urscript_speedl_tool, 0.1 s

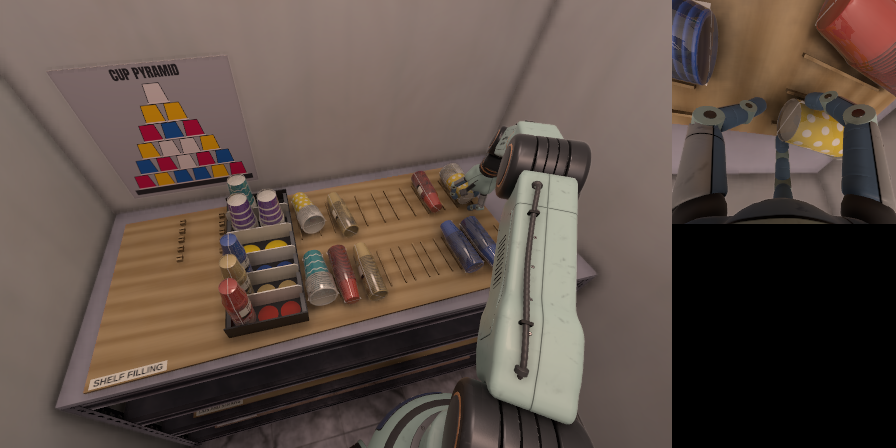R 428 687 708, -3 97 22, -14 -22 97, 54, tips 0 -31 146, 33 16 146, -33 16 146. Base. Camera 737, 0 75 66, 100 0 0

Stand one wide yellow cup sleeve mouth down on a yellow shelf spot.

speedl(in_tool([0.004, 0.120, -0.120, -0.45, 0.03, 0.01]), a=5)
rq_move(184)
set_thumb([0.000, 0.000, 0.000])
set_index([0.000, 0.000, 0.000])
set_middle([0.000, 0.000, 0.000])
set_base([0.000, 0.000, 0.00])
